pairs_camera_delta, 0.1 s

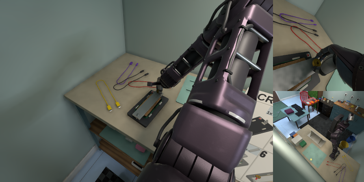R 123 0 665, 0 69 72, 5 -72 69, 19, tips 11 23 104, 21 54 105, 4 55 105, -8 34 52, -17 33 47. Base. Head -53 44. Camera 1364, 0 -72 -70

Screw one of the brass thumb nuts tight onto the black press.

position x=+1 y=-1 z=+0 rotation rx=+0.0 ry=+6.4 rz=+5.6 grip=-15 thumb thumb_x=+6 thumb_y=+30 thumb_z=-14 index index_x=-3 index_y=-14 index_z=-6 middle middle_x=+0 middle_y=-14 middle_z=-7 ring ring_x=+0 ring_y=+0 ring_z=-2 little little_x=+0 little_y=+0 little_z=-2 | base forward=+0 left=+0 turn_left=+0.0
